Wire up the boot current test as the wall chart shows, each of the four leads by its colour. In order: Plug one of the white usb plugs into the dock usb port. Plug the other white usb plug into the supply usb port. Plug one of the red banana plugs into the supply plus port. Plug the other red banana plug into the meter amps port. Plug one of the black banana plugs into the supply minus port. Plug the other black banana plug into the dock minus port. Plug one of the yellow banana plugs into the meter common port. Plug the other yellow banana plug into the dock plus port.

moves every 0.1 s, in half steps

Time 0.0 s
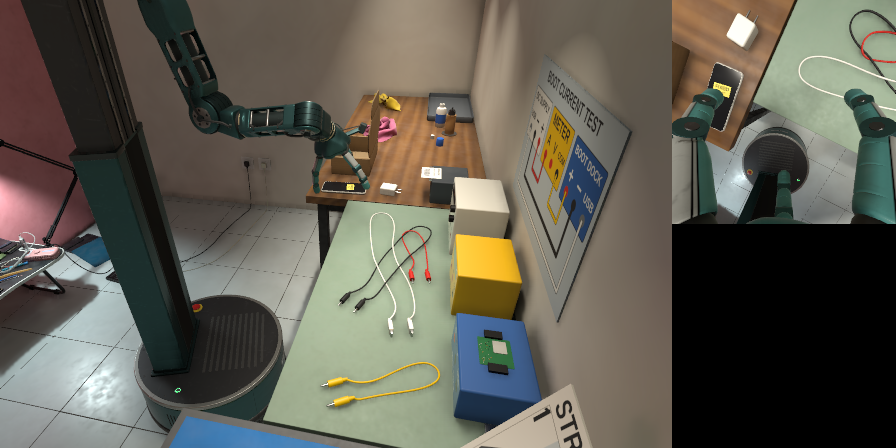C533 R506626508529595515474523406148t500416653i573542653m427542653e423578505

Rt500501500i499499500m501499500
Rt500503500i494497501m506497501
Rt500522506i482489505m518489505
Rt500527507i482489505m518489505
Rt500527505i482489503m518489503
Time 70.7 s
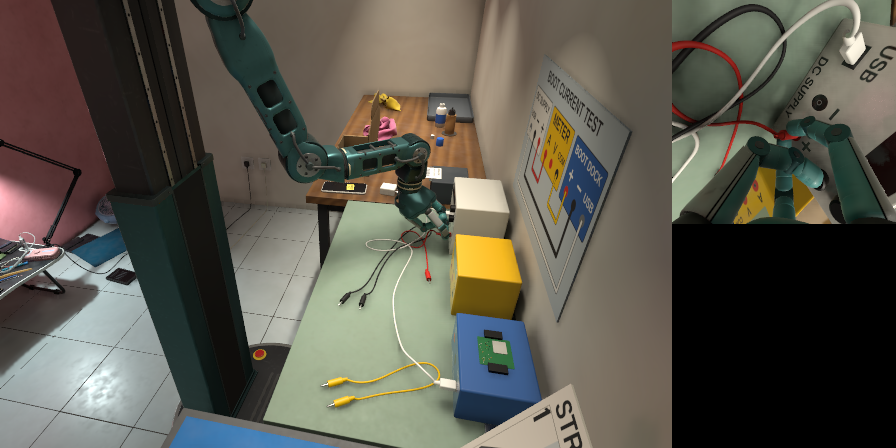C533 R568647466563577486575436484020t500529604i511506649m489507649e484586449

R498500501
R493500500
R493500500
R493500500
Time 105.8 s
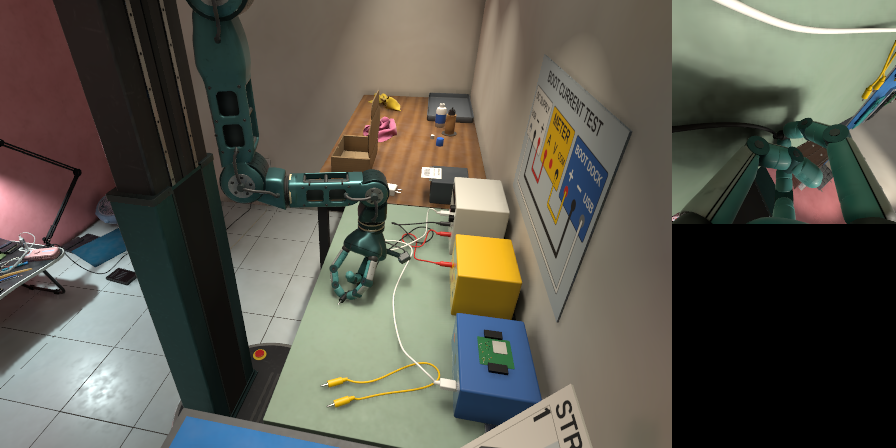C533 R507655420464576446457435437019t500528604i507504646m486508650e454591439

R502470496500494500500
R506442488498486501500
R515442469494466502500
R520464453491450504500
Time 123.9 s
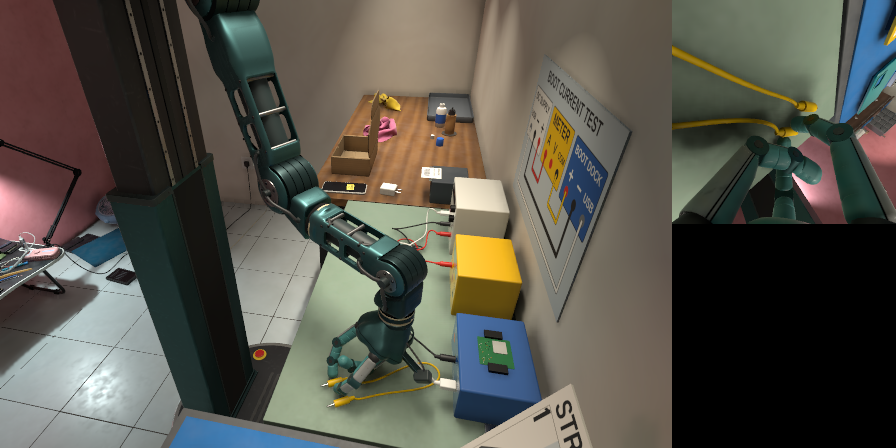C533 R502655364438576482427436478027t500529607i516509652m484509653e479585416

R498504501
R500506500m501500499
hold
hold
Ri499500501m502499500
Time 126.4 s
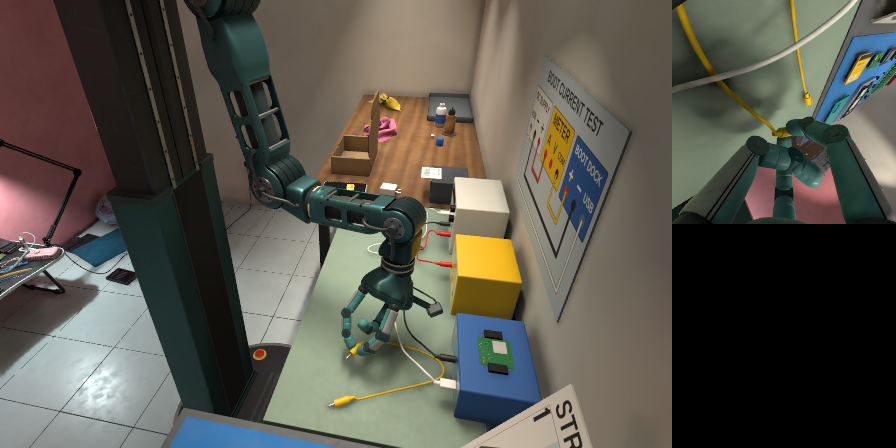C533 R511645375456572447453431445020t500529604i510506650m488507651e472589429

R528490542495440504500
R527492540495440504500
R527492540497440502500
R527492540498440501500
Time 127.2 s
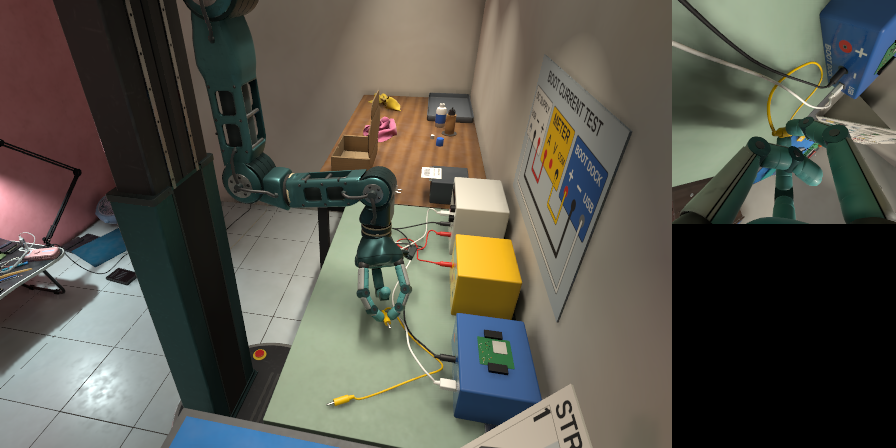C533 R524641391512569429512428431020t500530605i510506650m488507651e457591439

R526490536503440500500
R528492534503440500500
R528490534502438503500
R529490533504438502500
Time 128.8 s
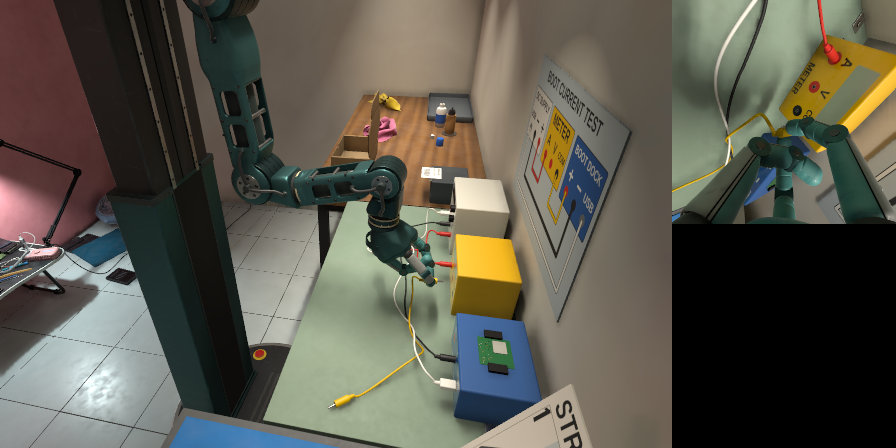C533 R546637411562577489576437486020t500529606i510506650m488507651e462591437

R504516505499506498500
R510530510497510500500
R512538513498510501500
R514536512500510500500
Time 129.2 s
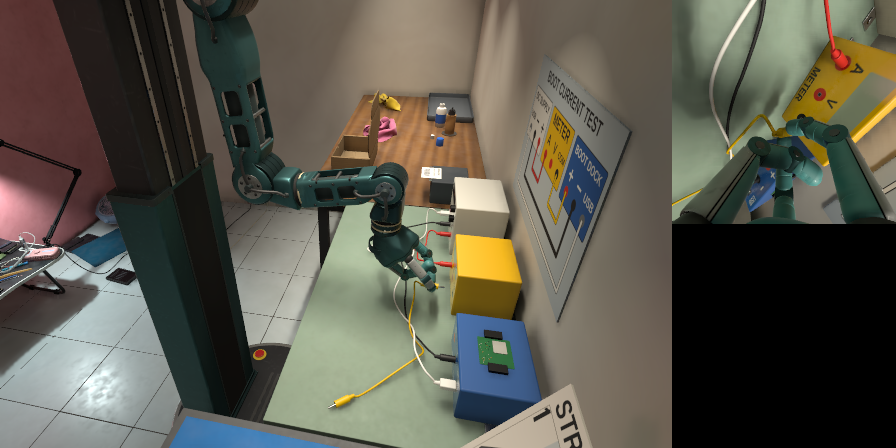C533 R548643413562577484575436482020t500530605i510506650m488507651e462591437

R516528508499508498500
R520518503499506498500
R517508500
R512502499
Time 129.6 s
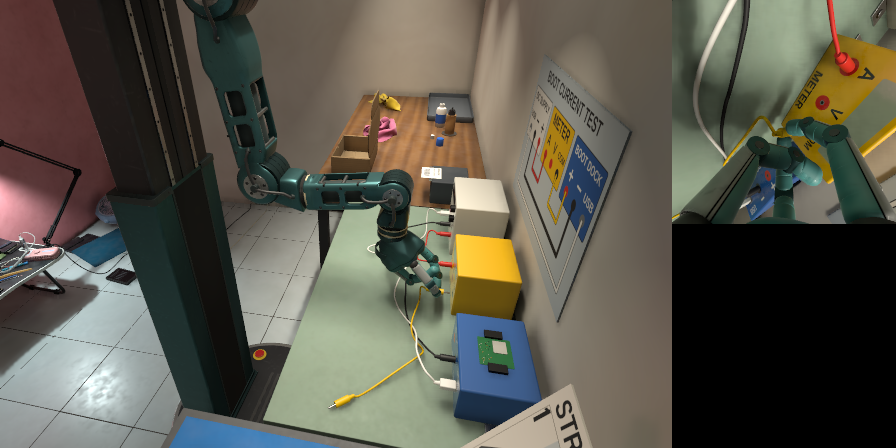C533 R551646413562577482574436479020t500529606i510506650m488507651e465591437

R509500499
R509500499
R509500499
R506500498
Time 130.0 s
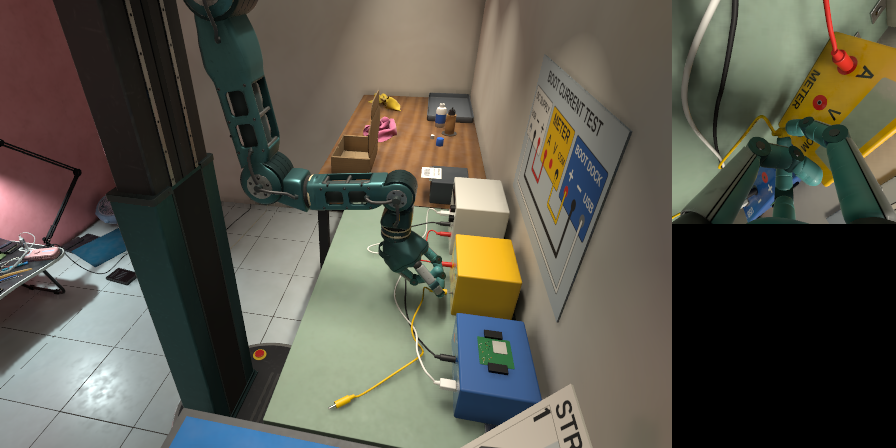C533 R553646413562577482574436479020t500530605i510506650m488507651e466590436

R504500499
hold
hold
hold
hold
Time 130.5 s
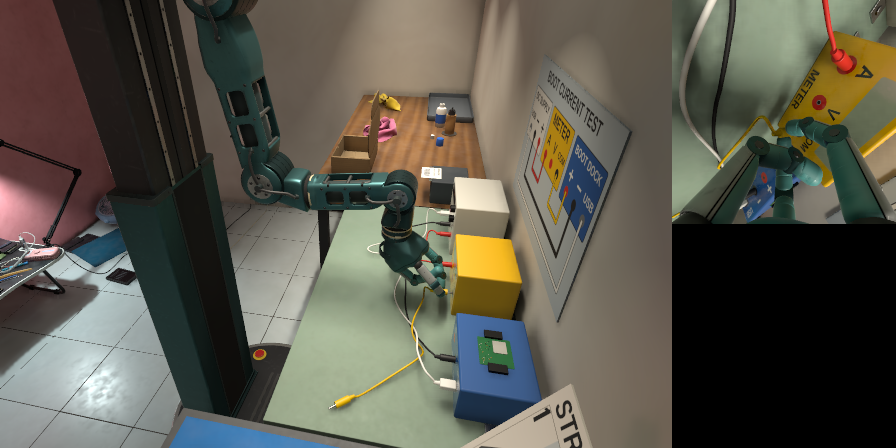C533 R553646413562577482574436479020t500530605i510506650m488507651e467590436

R504500499
R506500498
R508500497
R509500499
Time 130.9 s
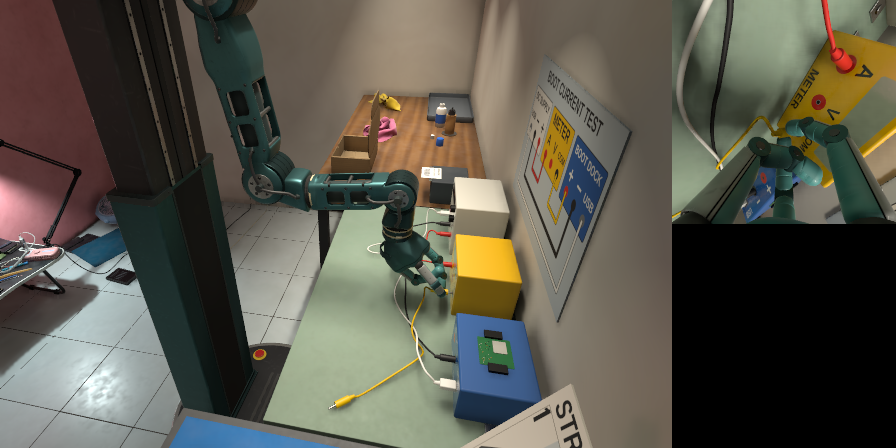C533 R553646413562577482574436479020t500530606i510506650m488507650e467590436

R510500497
R510502497
R510502497
hold
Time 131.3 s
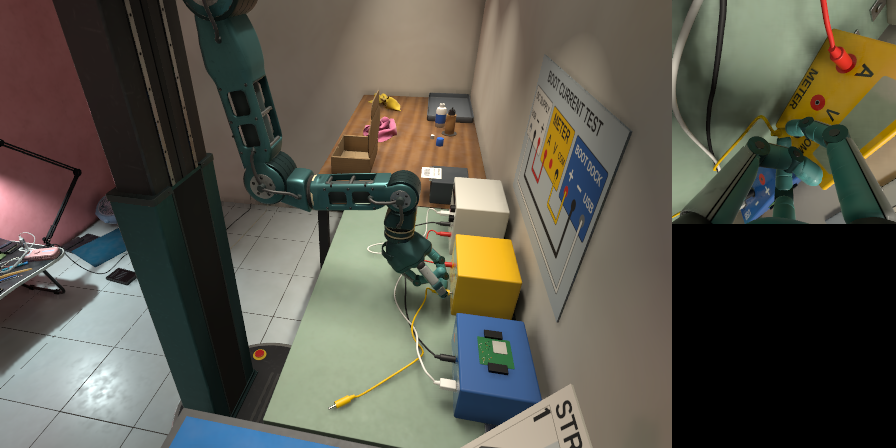C533 R554646413561577482574436479020t500530605i510506649m488507650e468590436

hold
Rt500500501i506503499m492504499
Ri507504499
Ri507504499m493504499
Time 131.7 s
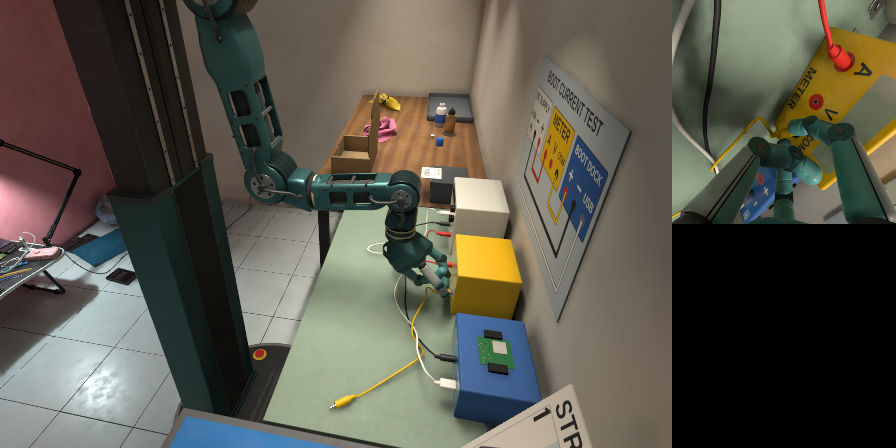C533 R555646412562576482574436479027t500529606i514508648m483510649e468590436

Rt500499498i509505501m495503501
Rt500499497i504502503m500500502
Ri500500503m502499503
hold
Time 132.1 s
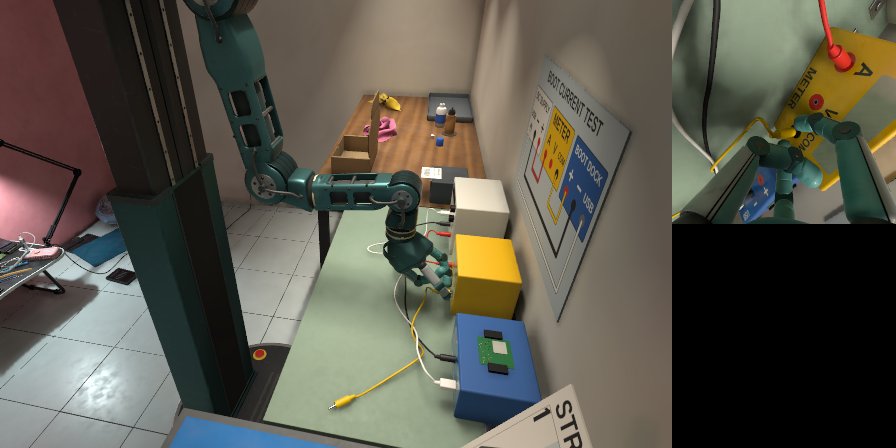C533 R555646412562577482574436479031t500529604i519511651m481511652e469590436

Ri498499501
Rt500500501i499499501
Rt500501502
Rt500501502
Rt500501502
hold
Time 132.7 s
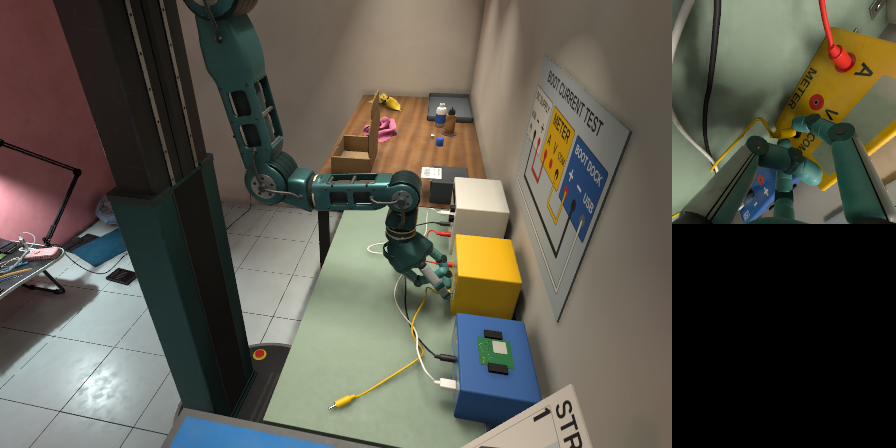C533 R555646412562577482574436479030t500530606i517510652m482510652e468590436

R494502499502494499500
R487504499502488499500
R487504499500490500500
hold
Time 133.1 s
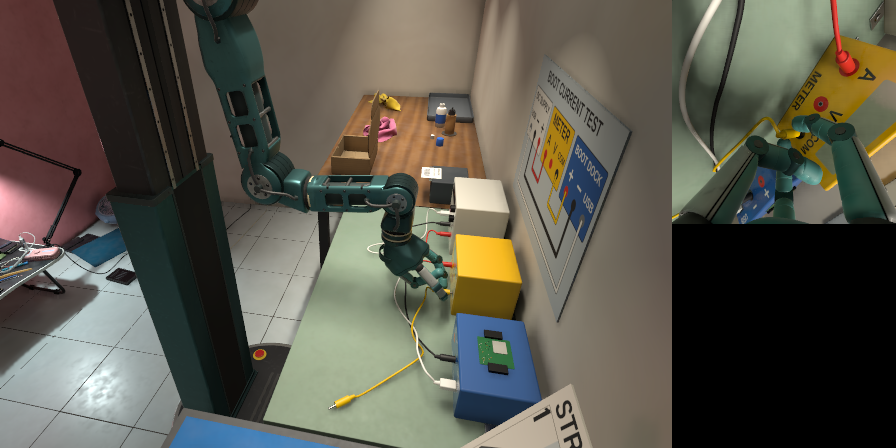C533 R553647412563576486575435483030t500530607i517510652m482510652e467590436

R500500500500498500500
hold
hold
Ri492496501m508496501
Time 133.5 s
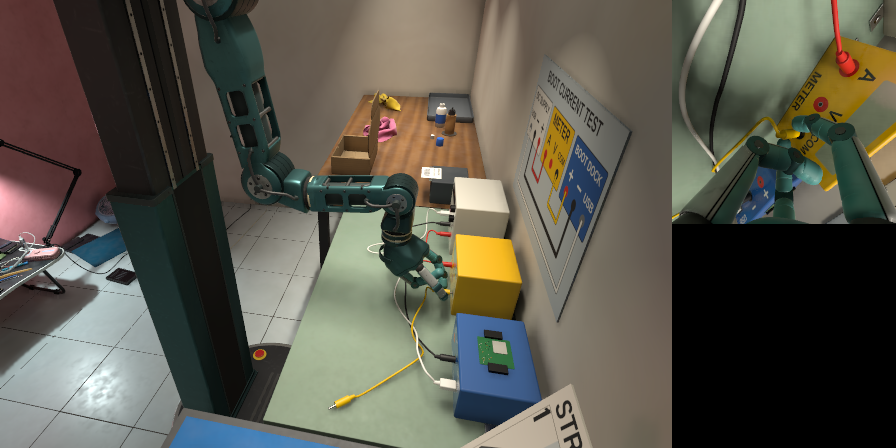C533 R553647412563576486575435484030t500530606i517510652m483510652e467590436

Ri484491491m516491491
Ri484491491m516491491
Ri484491490m516491490
Ri485491490m515491490
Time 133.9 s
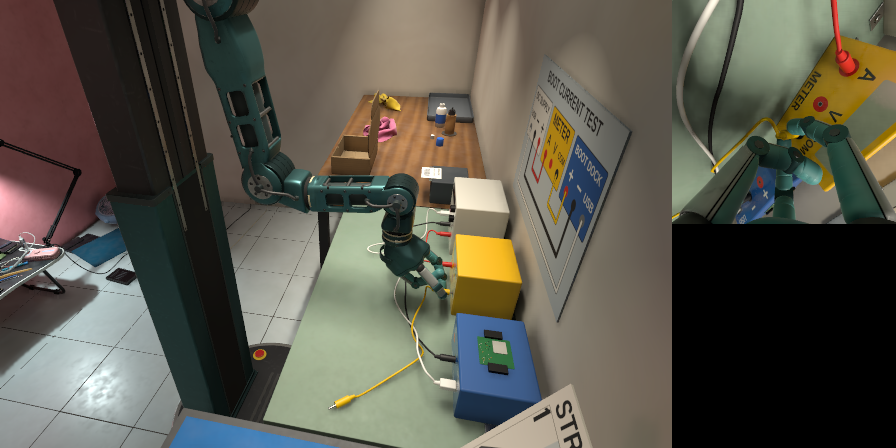C533 R554647412563576486575435484021t500530607i511506651m488507651e467590436

hold
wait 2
Rt500499498
hold
hold
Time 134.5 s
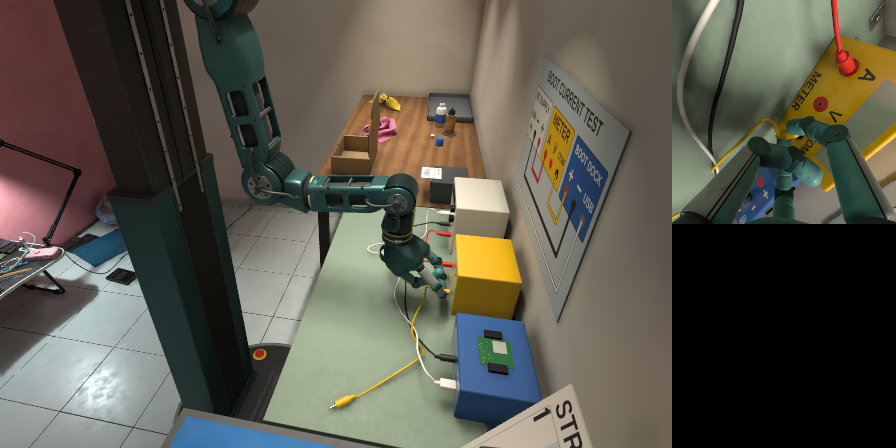C533 R554647412563576486575435484020t500529605i511506651m488507650e467590436

R502500499
R508500497
R512500496
R518498497
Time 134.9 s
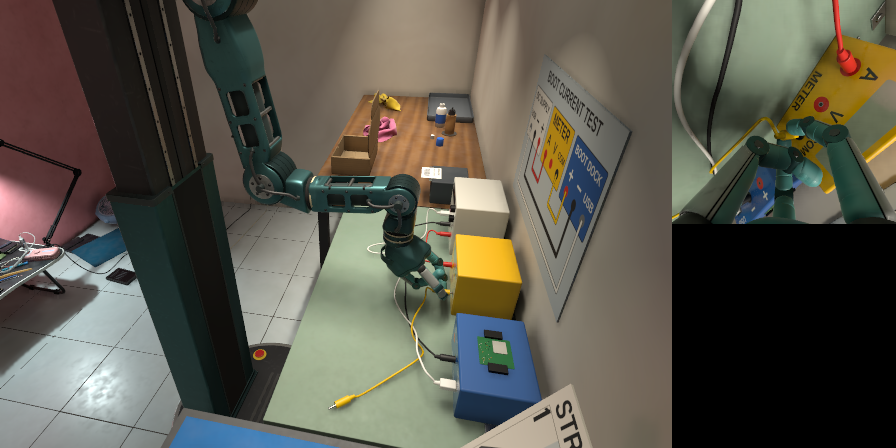C533 R554647412563577486575436484020t500529605i511506650m488507650e468590435

R520498497
R524498495
R525498494t500501502
R530496493t500500499
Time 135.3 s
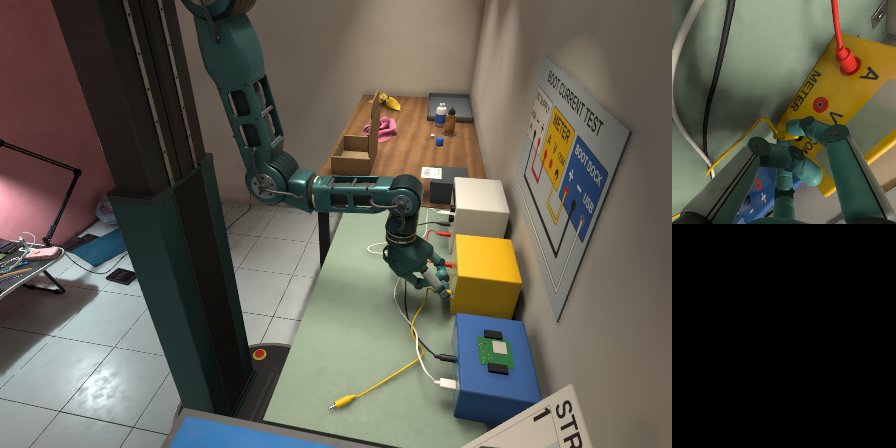C533 R555648412562577486575436484020t500529606i510506649m488507649e470590435

hold
hold
hold
hold
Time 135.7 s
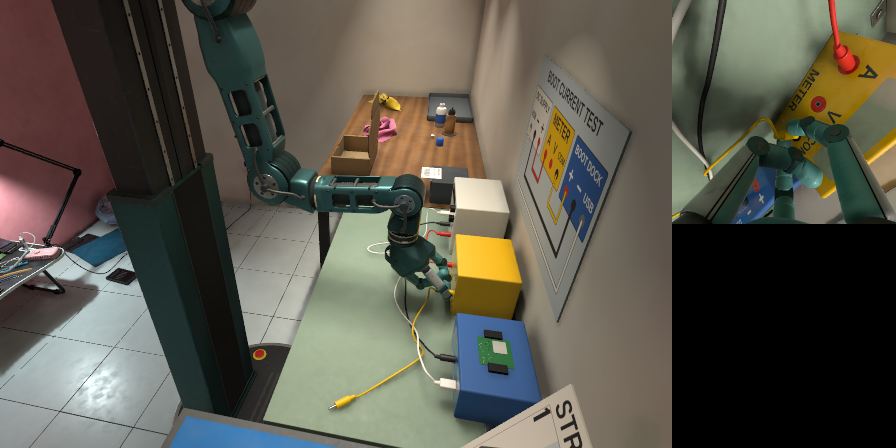C533 R556647412562577486575436484020t500529604i511506649m489507649e471590435

R515498497
R506498498
R500498500
R496498501
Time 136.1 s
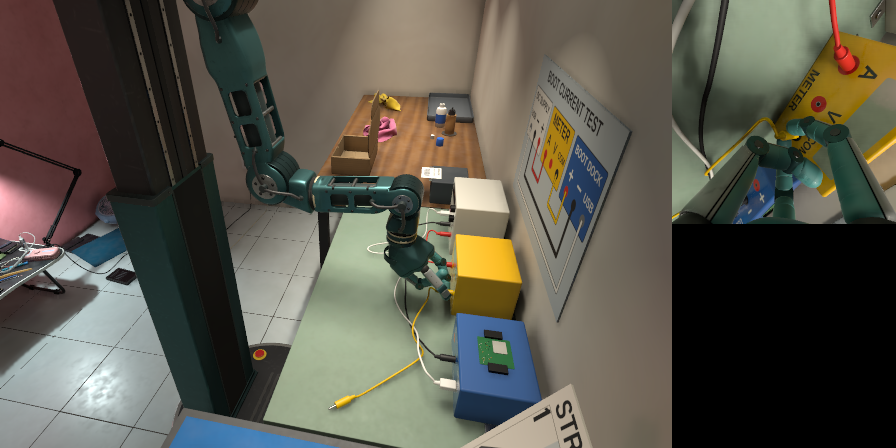C533 R556647412563577486575436484020t500529604i511506650m488507650e469590435

R496498501
hold
R497498500
hold
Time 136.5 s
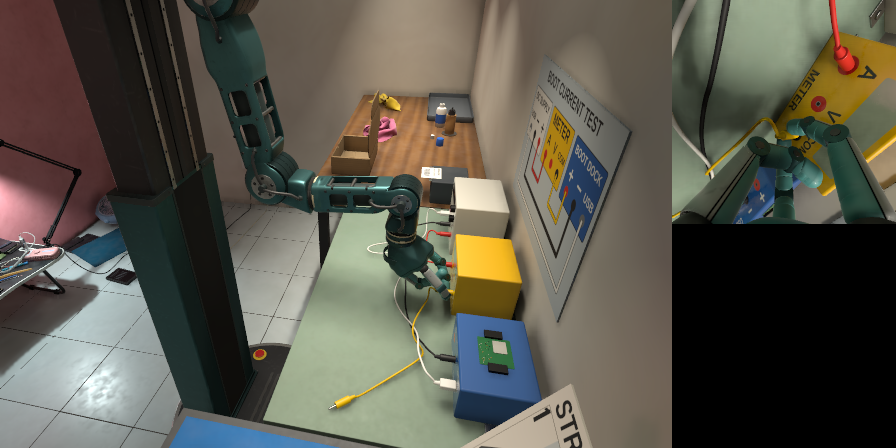C533 R556647412563576486575435484020t500529604i511506650m488507650e469590435

hold
Ri502501498m498501498
Rt500500501i507504499m493504499
Ri507504499m493504499
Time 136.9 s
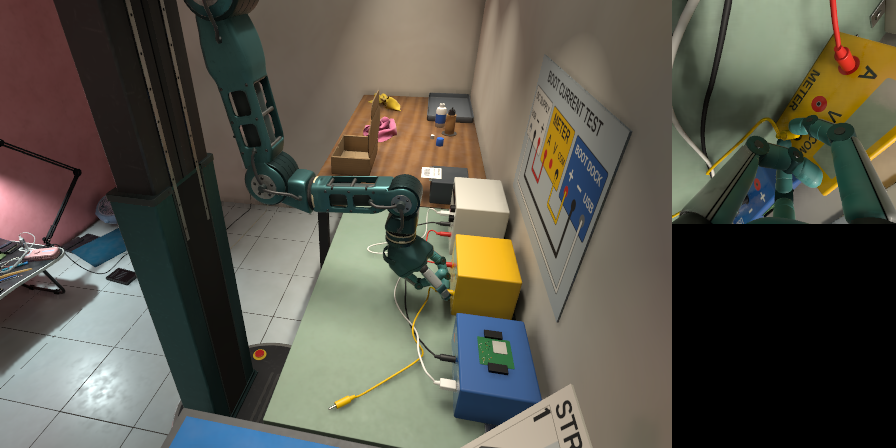C533 R555647412563576486575436484026t500529604i515508649m485509649e469590435

Rt500501502i507504498m493504498
Rt500501502i509505501m492505501
Ri505503503m495503503
Ri502501504m499501504
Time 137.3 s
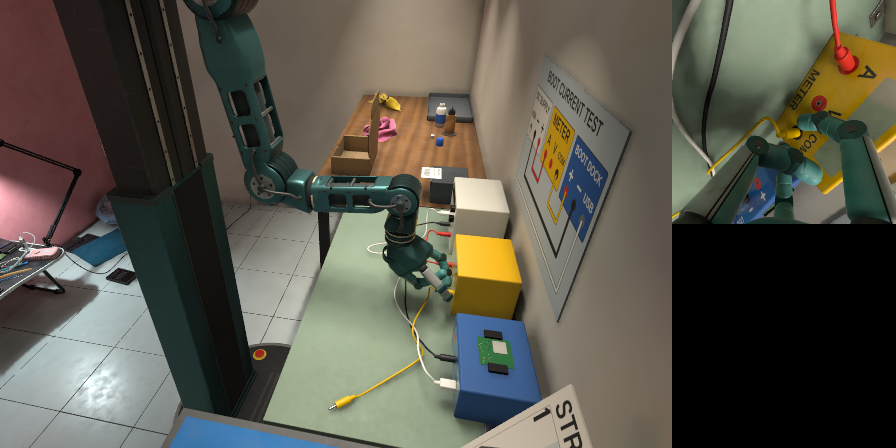C533 R555647412563576486575435484039t500530606i523513651m476514650e468590435

hold
hold
hold
hold
hold
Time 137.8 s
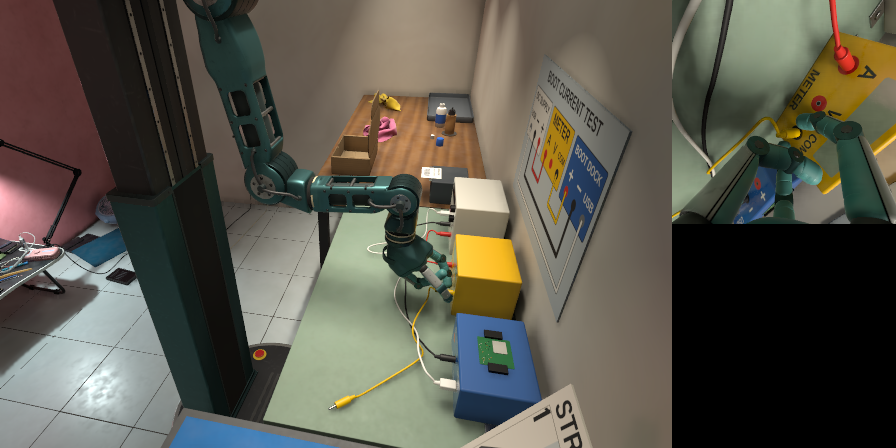C533 R555647412563576486575435484037t500530606i522513652m478513652e468590435

R478474501500504500500
R460452499500512500500
R452460485499532496500
R456484470498550494500
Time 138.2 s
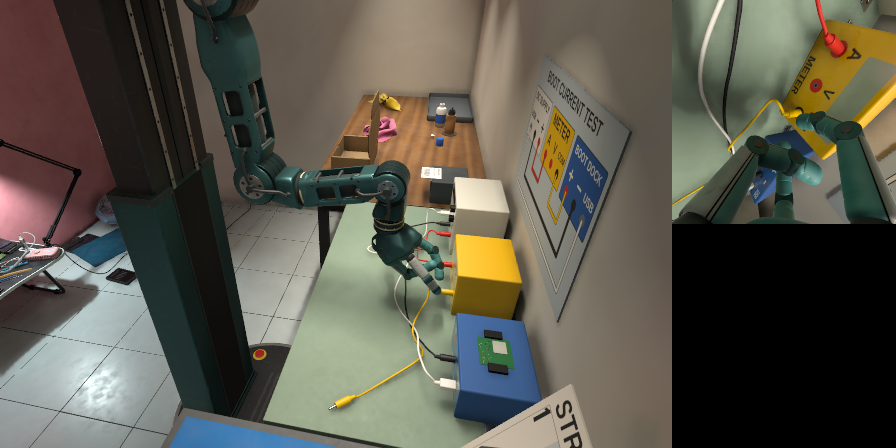C533 R548640410561575477570434473037t500530606i522513652m478513652e463591437

R461500459497562492500
R464502457495564494500
R465504456495564494500
R465504456495564496500
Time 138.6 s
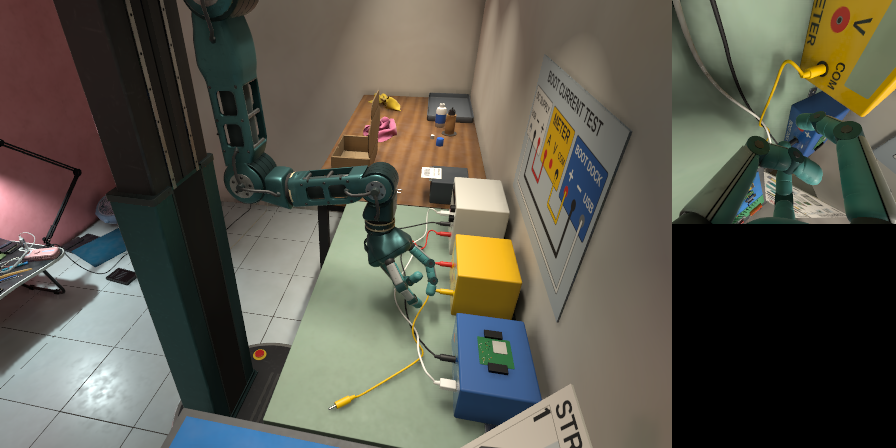C533 R540641400548572449549430448037t500530606i522513652m478513652e457591438

R465502456495564496500
R467500455495566496500
R467502455496566498500
R469502454497564500500
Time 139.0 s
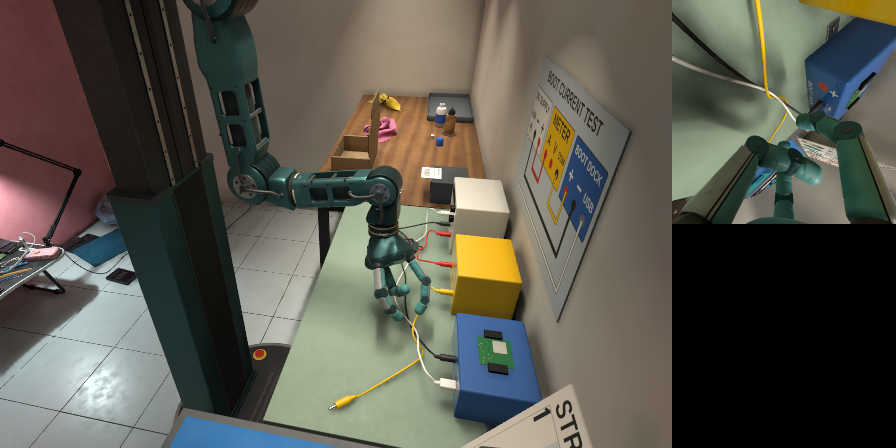C533 R532641391521569431520428434037t500530606i522513652m478513652e459591438

R467502452500564500500
R469502451500564500500
R466502450500566500500
R466502450500564500500
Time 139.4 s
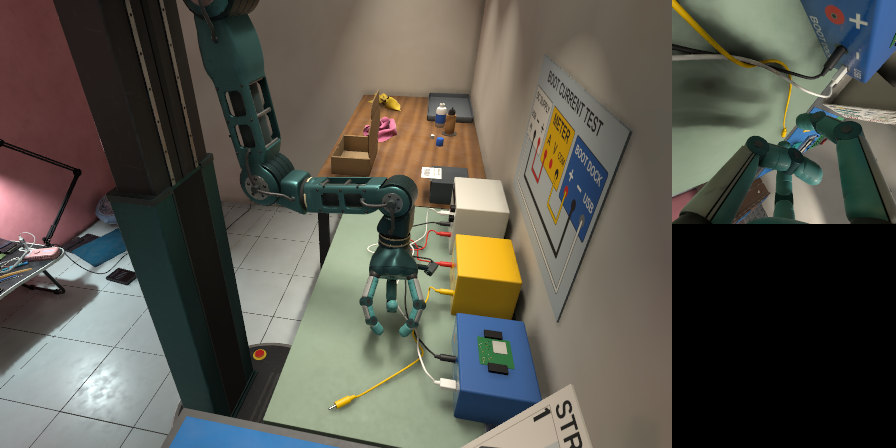C533 R524642381488569429488428432037t500530606i522513652m478513652e466590435

R468500449502564499500
R468500446504564499500
R468500446505564496500
R468500446505564496500
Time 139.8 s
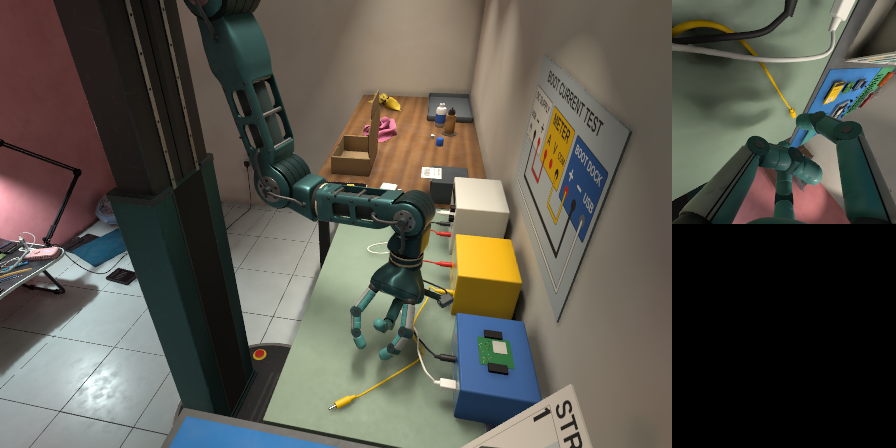C533 R516642370459572443458430442037t500530606i522513652m478513652e475588428

R466500446505564496500
R464500444505564494500
R467500448505560494500
R469500451504554495500
